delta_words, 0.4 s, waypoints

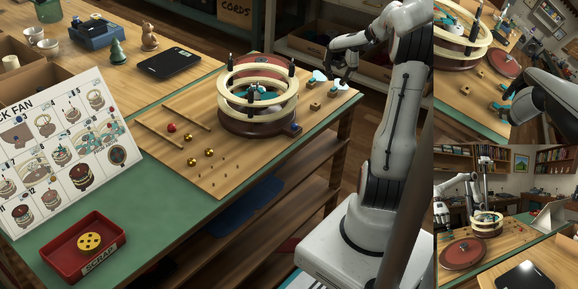R 389 807 1367, -4 100 5, -73 -7 68, 10, tips 21 44 177, 24 89 178, 7 62 105, -14 57 94, -30 56 85. Base. Camera 883, -2 62 78, 100 3 0

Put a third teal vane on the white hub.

R left 1 down 32 near 1 tipaway 0 close 1t499500500i501500500m498500500r500500500l500500500 B500500500
